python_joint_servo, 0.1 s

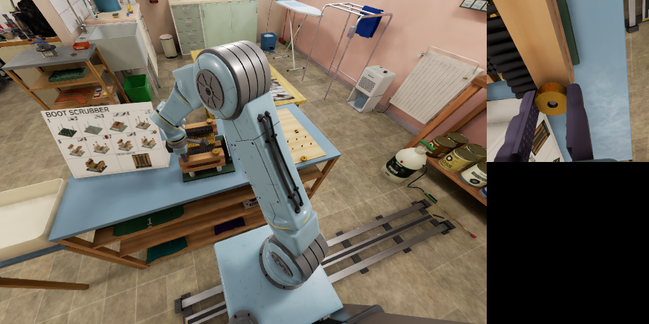R joints -21 29 11 104 -22 56 -64, 490 240 149, 0 0 -100, -100 10 0, 27. Torso joints 484. Base. Head -19 52. Camera 11 160 665, 59 -20 -78, -32 -95 0
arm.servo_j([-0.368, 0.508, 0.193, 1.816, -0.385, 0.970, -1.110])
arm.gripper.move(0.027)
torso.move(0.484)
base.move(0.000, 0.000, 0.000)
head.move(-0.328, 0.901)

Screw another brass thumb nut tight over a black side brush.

arm.servo_j([-0.462, 0.514, 0.076, 1.794, -0.310, 0.976, -0.695])
arm.gripper.move(0.000)
